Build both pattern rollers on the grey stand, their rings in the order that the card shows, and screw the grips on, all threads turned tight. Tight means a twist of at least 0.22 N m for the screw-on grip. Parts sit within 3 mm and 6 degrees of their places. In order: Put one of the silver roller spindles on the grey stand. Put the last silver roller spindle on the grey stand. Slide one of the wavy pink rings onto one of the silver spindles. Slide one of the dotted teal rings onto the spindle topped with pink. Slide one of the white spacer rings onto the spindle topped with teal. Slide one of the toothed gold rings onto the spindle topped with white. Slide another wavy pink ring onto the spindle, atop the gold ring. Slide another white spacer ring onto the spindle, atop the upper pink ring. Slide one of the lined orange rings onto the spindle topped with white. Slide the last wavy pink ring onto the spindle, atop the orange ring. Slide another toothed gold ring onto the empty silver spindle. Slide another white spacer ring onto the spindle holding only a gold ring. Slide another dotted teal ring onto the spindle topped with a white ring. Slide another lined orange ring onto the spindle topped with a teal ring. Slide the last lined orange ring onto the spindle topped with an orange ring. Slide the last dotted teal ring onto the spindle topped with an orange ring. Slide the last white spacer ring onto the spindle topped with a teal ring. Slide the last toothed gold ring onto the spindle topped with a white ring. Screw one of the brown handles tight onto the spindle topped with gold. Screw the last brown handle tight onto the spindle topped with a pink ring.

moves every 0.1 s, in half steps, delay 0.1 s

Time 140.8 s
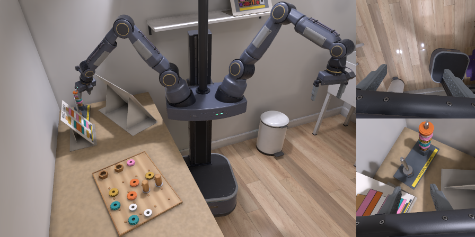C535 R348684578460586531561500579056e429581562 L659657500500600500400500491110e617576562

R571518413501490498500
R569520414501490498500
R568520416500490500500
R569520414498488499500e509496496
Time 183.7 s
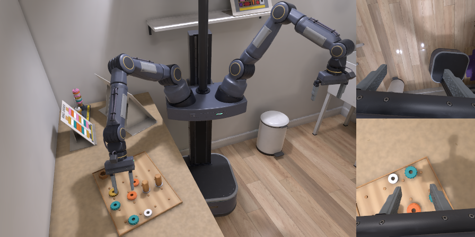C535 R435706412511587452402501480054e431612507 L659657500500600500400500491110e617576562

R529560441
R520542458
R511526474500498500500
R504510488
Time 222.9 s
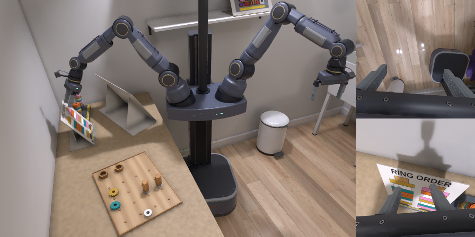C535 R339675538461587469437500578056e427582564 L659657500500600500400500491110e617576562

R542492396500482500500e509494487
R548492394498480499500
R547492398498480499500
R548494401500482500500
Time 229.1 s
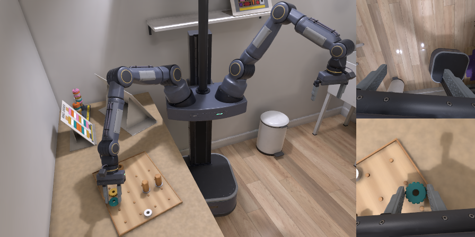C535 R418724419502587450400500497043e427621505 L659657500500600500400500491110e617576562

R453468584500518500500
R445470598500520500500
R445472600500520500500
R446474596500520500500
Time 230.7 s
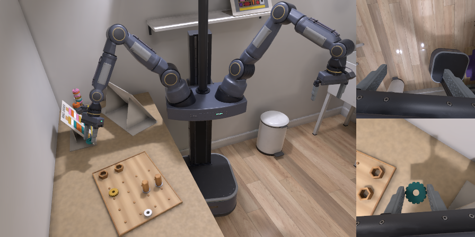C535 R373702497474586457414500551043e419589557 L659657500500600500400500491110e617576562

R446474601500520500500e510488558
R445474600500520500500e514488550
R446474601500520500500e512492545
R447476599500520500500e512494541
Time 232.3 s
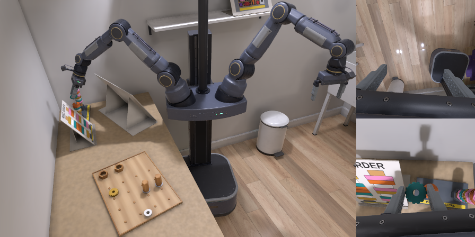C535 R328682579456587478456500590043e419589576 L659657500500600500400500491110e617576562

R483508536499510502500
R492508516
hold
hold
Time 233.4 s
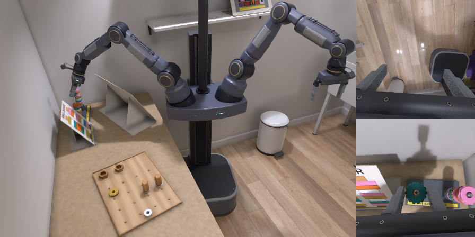C535 R325684586454587481462500592043e416593578 L659657500500600500400500491110e617576562

hold
R501508503
R501518503
R501528503
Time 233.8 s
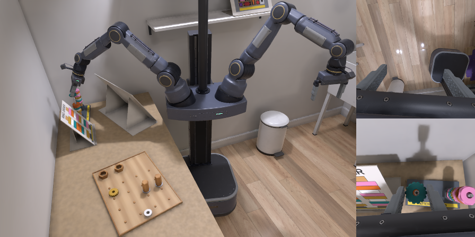C535 R325684586454587481462500592043e416593578 L659657500500600500400500491110e617576562

R502536501
R502544501
R502546501
R502538501
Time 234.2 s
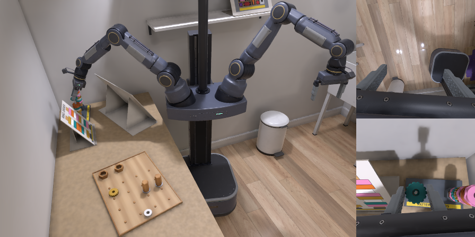C535 R325692586454587481462500592043e414596580 L659657500500600500400500491110e617576562

R502524501500500500513
R502512501
hold
hold
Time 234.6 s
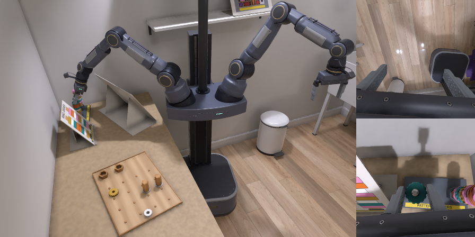C535 R325698586454587481462500592048e411599581 L659657500500600500400500491110e617576562

hold
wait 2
R500486500
R500470500
R502440496
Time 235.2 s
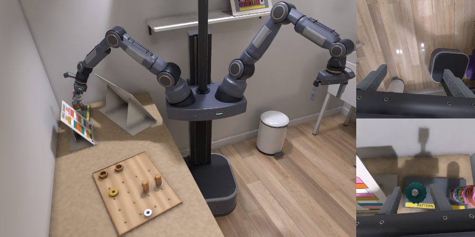C535 R325696586454587481462500592056e412599581 L659657500500600500400500491110e617576562

R508420489500500500488
R520416463500494500500
R531432433500488500500
R538450412500482500500e544456473
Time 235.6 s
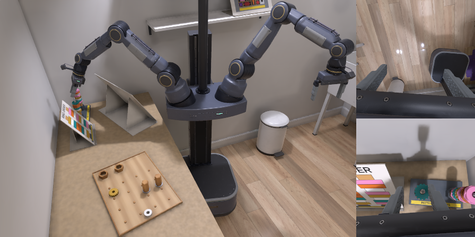C535 R327681581454586479459500591043e417591576 L659657500500600500400500491110e617576562

R545470404501480498500
R547482400500480500500
R547486396500480500500
R546488397500480500500
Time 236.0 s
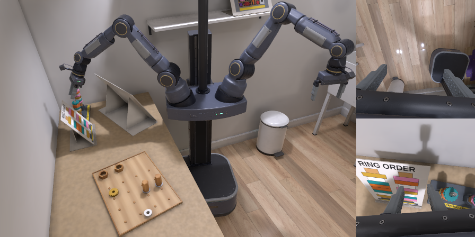C535 R336675560457586474447500585044e426583570 L659657500500600500400500491110e617576562

R547488398498480499500
R550490398498480499500
R550490398500478500500
R551490400500480500500
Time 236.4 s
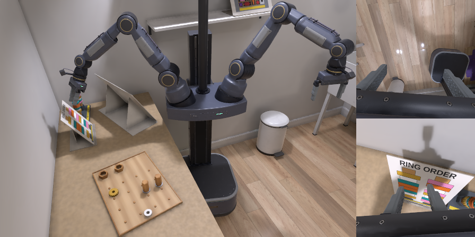C535 R346673538462587468435500576044e432578565 L659657500500600500400500491110e617576562

R553490401500480500500
R555492402498480499500
R557494401498480499500
R560494405500480500500
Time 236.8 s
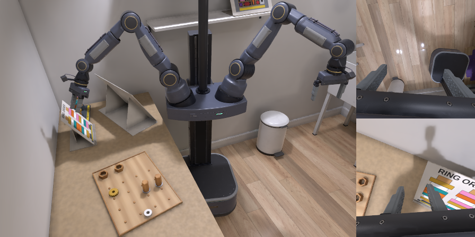C535 R358671517467587462425500566044e437576562 L659657500500600500400500491110e617576562

R561494408500480500500
R562496406500480500500e498502495
R563496407500480500500
R564498410498480499500
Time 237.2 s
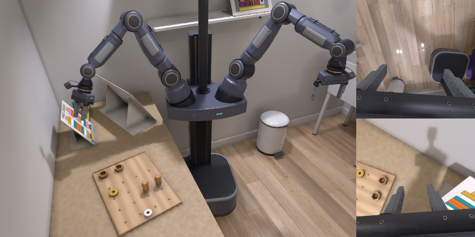C535 R370671496472587458416499554044e438575560 L659657500500600500400500491110e617576562

R568498407498478499500
R569502410500480500500
R569506414500480500500
R571512413498480499500
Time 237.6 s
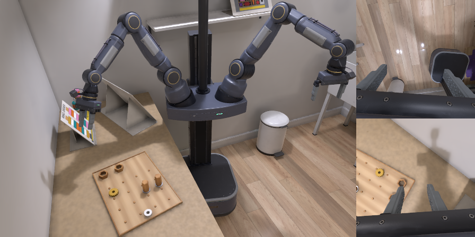C535 R385671477479587455409499541044e436577557 L659657500500600500400500491110e617576562

R570516415498480499500
R572520416500480500500
R572526421500478500500e495518441
R573532423498478499500e506518433
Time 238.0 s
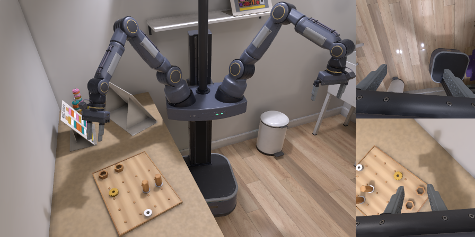C535 R400675459486587452404500527044e433580548 L659657500500600500400500491110e617576562

R575538424498478499500e513520425
R575542427500480500500e518524424
R574546429500480500500e521526423
R574552433500480500500e524532422
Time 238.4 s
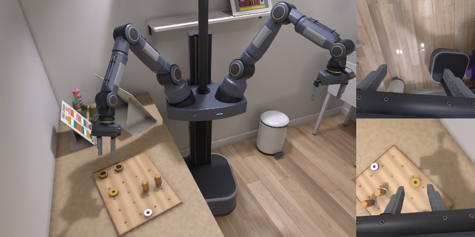C535 R415684443494587451401500512044e436584533 L659657500500600500400500491110e617576562

R572554437500480500500e519536426
R571554438497480501500
R571556438497480501500
R571556438500480500500
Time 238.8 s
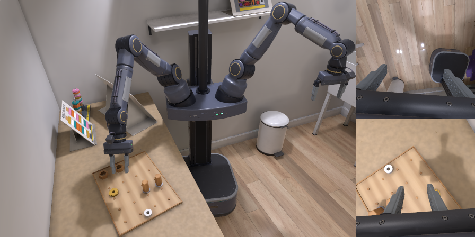C535 R430695429501587450400500497044e440592518 L659657500500600500400500491110e617576562

R572556437500480500500
R572558437498480499500
R568558441498480499500
R566558445498480499500
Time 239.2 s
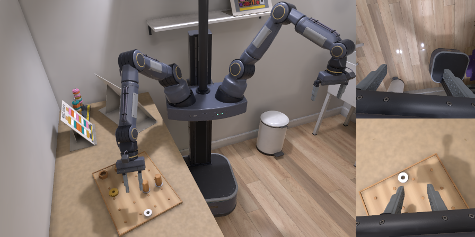C535 R446708415509587451402500483044e443603504 L659657500500600500400500491110e617576562

R557554453500484500500
R538544471500488500500
R520530484498492499500
R505514496
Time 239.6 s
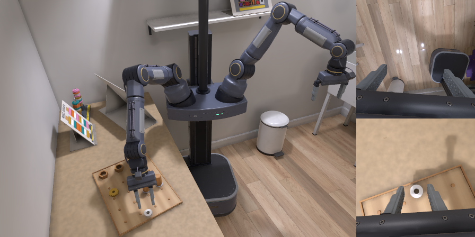C535 R456719406514587453404500472044e447616495 L659658500500600500400500491110e617576562

hold
hold
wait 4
R500498504
hold
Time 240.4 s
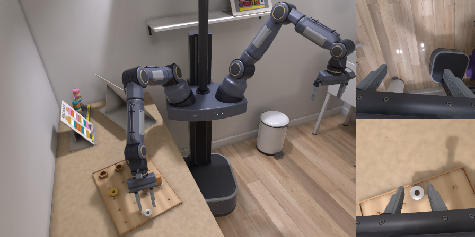C535 R456720406515587452404500471044e446619494 L659657500500600500400500491110e617576562

hold
hold
R497508501
R497518501
R497532501
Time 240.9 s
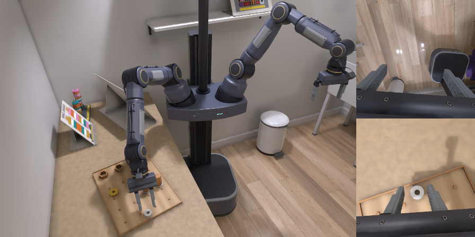C535 R456720406515586452404500471044e446619494 L659657500500600500400500491110e617576562

R499540502
R499536502
R499522502500500500460
R499510502500500500460
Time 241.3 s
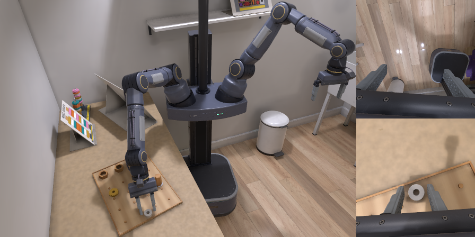C535 R456728406515587452404501471044e446624492 L659657500500600500400500491110e617576562

R499504502500500500460
hold
R499498502499498502466
hold
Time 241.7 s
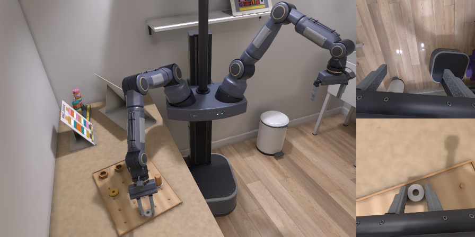C535 R456730406515587452404501471034e445626492 L659657500500600500400500491110e617576562

R501498503500500500500
hold
hold
hold
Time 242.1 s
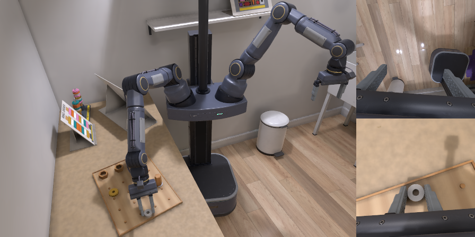C535 R456730406515587452404500471033e446625492 L659657500500600500400500491110e617576562

R499486502
R496472503
R485458515500504500500e492468514
R469454529500510500500e484456526
R447454549500516500500
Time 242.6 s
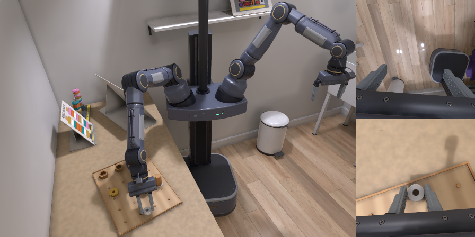C535 R455725407514587452404500472033e445621493 L659657500500600500400500491110e617576562

R429456564500520500500
R421460571500520500500
R417464574500520500500
R419464575501520498500
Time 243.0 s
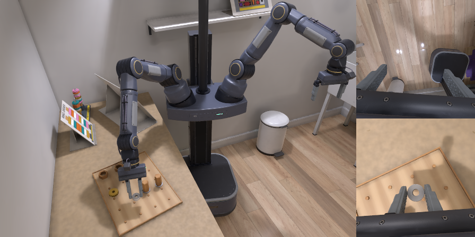C535 R441716419508586450401500484033e439609503 L659657500500600500400500491110e617576562

R417464574501520498500
R417464576500520500500
R421466576502518501500
R421464576502520501500
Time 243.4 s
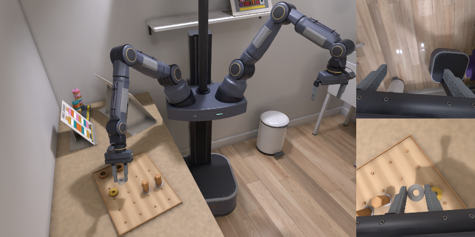C535 R424708434501586450400500499033e433599516 L659657500500600500400500491110e617576562

R422464578500520500500
R424464579500520500500
R424464579500520500500e483470566
R427462581500520500500e487472566
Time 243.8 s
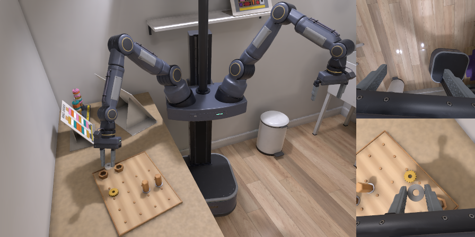C535 R408701450493587450401500514033e429592529 L659657500500600500400500491110e617576562

R427462586500520500500
R430464585500520500500
R429464587500520500500
R431464586500520500500
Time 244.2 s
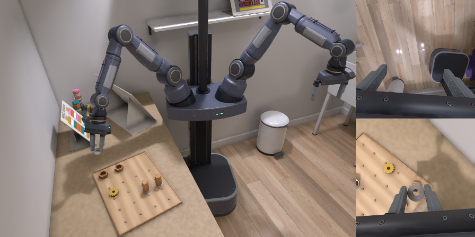C535 R392693468486586452404500528033e427586543 L659657500500600500400500491110e617576562

R432464589500520500500
R436464590500520500500
R435464592502520501500
R437464593503520499500
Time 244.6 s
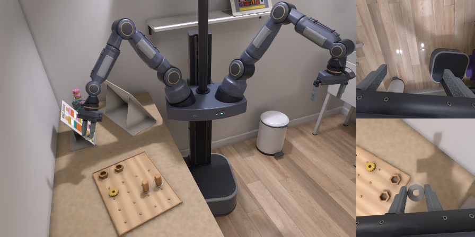C535 R378686485479586454409500541033e430581553 L659657500500600500400500491110e617576562

R438468591501520498500
R437470596500520500500
R438474599500520500500
R443476599500520500500e503496524
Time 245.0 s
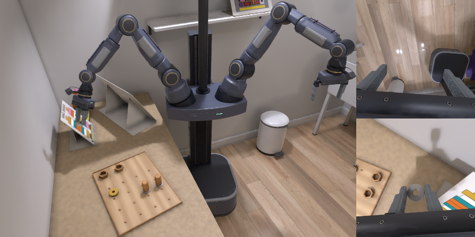C535 R365679505473587458416500554033e433578559 L659657500500600500400500491110e617576562

R443480599500520500500
R444484601499520502500
R446488601499520502500
R448490606500520500500
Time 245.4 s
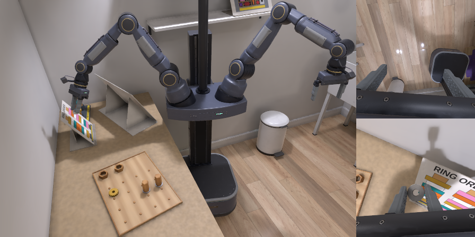C535 R353675525467587462425500566033e433578563 L659657500500600500400500491110e617576562

R450492607500520500500
R450496607502520501500
R452498606502520501500
R451498608500522500500
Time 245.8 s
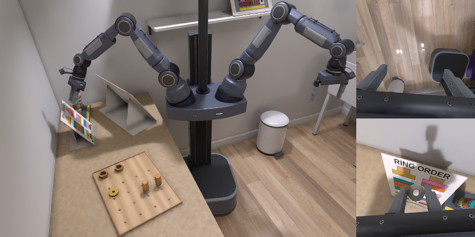C535 R342674547462587467435500576033e430580565 L659657500500600500400500491110e617576562

R452500611500522500500e470524527
R453504609500520500500e468528530
R455510605499522502500e466532530
R461526590499522502500e465536527
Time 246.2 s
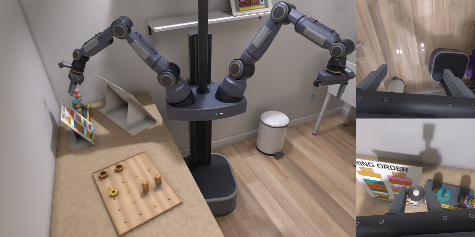C535 R332674570458587474447500585033e423585570 L659657500500600500400500491110e617576562

R467542578502522501500e464536524
R479542548502516501500
R490532522502510501500
R500518504500506500500
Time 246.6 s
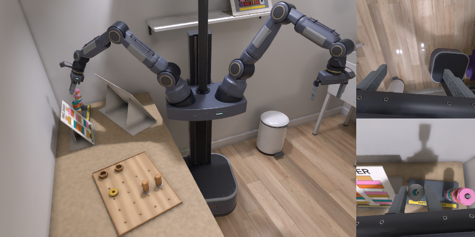C535 R325681586454587480460500592033e416592575 L659657500500600500400500491110e617576562

R503506499500502500500
hold
hold
hold
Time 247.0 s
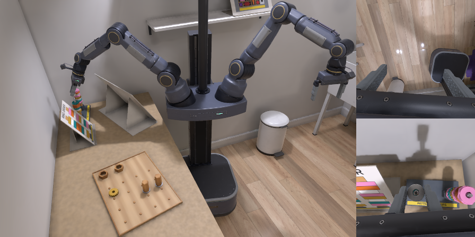C535 R325684586454587481462500593033e415593575 L659657500500600500400500491110e617576562

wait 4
R503510499
R503522499
R503536499
R502542501
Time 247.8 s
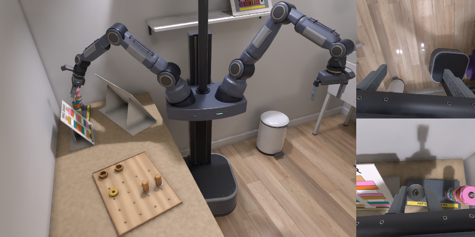C535 R325687586454587481462500593033e415594576 L659657500500600500400500491110e617576562

R502540501
R502530501500500500513
R502516501
R502506501
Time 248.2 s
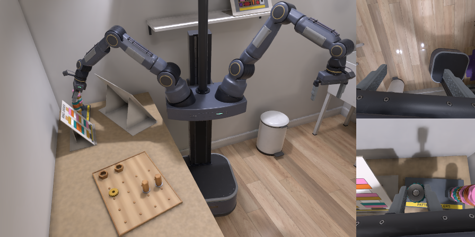C535 R325694586454587481462500593033e412597577 L659657500500600500400500491110e617576562

hold
hold
hold
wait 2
R500486500
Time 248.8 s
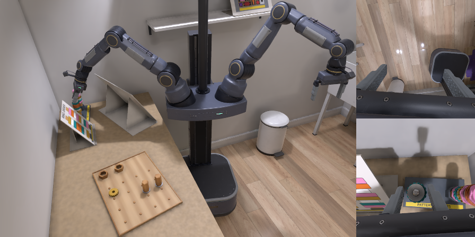C535 R325695586454587481462500593046e412598577 L659657500500600500400500491110e617576562

R501470498500500500508
R505446482500498500500
R513434459500494500500
R521442427500486500500
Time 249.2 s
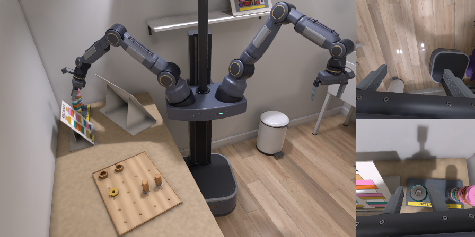C535 R325687583454587481461500592050e414595575 L659657500500600500400500491110e617576562

R528462406500480500500
R531474392498478499500
R530480393498480499500
R532484393500480500500e524480481
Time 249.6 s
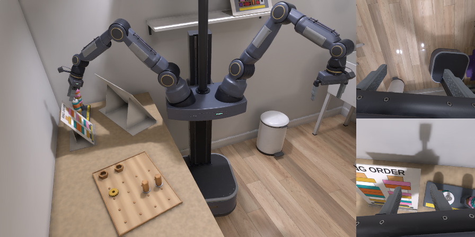C535 R331679564457587475449500586054e421587569 L659657500500600500400500491110e617576562

R534486389500478500500
R538488391500478500500
R538488391500478500500
R542490391498478499500
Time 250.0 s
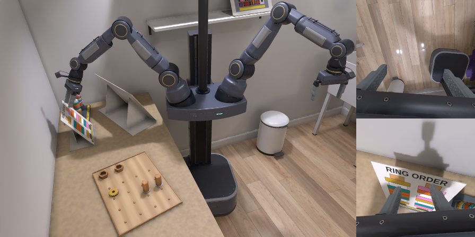C535 R338677541461587469437500577054e425583564 L659657500500600500400500491110e617576562

R543490394498478499500
R547492396500478500500
R547492400500480500500
R550494402500480500500
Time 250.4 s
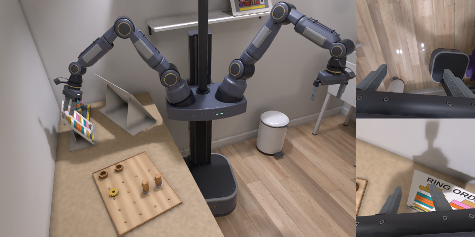C535 R347675518467587463425500566054e429581560 L659657500500600500400500491110e617576562

R546498414500482500500
R541498427498484499500
R538500437498486499500
R546506431500484500500e497504489
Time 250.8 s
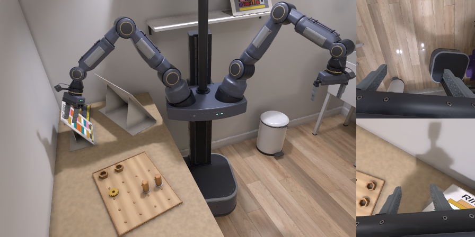C535 R356675500472587459417500556054e430581556 L659657500500600500400500491110e617576562

R556512416500480500500
R561518412500478500500
R567526409498478499500
R569534414498478499500
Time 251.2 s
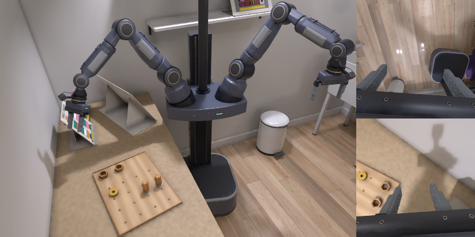C535 R368678483478587456410500544054e429582552 L659657500500600500400500491110e617576562

R569540417500478500500
R567544422500478500500
R566550427500478500500
R567556429498478499500
